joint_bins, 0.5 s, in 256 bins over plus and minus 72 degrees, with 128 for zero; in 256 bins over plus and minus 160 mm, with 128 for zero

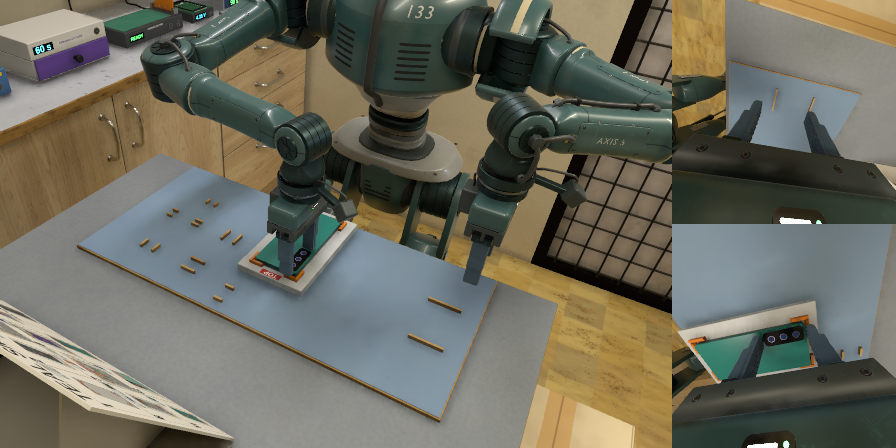R joints 79 11 -87 90 -101 91 -11, 427 24 46, 0 0 -100, 100 1 0, 61. L joints 87 68 -81 119 92 -96 -38, 387 290 131, 0 1 -100, 100 1 0, 60. Torso joints 438. Base. Camera 996 342 616, -72 -33 -61, -46 88 8

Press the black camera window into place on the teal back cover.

128 128 128 128 128 128 128 133 128 128 128 128 128 128 128 139 128 128 128 128
